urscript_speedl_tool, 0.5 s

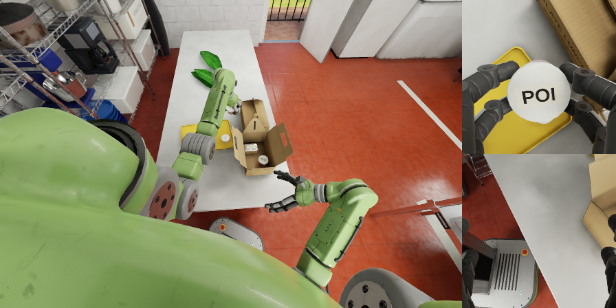R 172 604 172, -73 64 24, 36 7 93, 126, tips 18 -74 147, 18 74 147, -18 74 147, -18 -74 147. L 1 628 644, 12 93 34, 88 5 -47, 36, tips 19 26 146, 18 -26 146, -18 -27 146, -18 27 146. Base. Camera 832, 0 87 49, 100 0 0

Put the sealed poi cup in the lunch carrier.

speedl(in_tool([0.000, 0.000, 0.000, 0.00, 0.00, 0.00]), a=5) # right
rq_move(0) # right
set_thumb([0.000, 0.000, 0.000]) # right
set_index([0.000, 0.000, 0.000]) # right
set_middle([0.000, 0.000, 0.000]) # right
set_ring([0.000, 0.000, 0.000]) # right
speedl(in_tool([-0.071, 0.169, -0.051, -0.16, 0.03, 0.67]), a=5) # left
rq_move(212) # left
set_thumb([0.000, 0.000, 0.000]) # left
set_index([0.000, 0.000, 0.000]) # left
set_middle([0.000, 0.000, 0.000]) # left
set_ring([0.000, 0.000, 0.000]) # left
set_base([0.000, 0.000, 0.000])
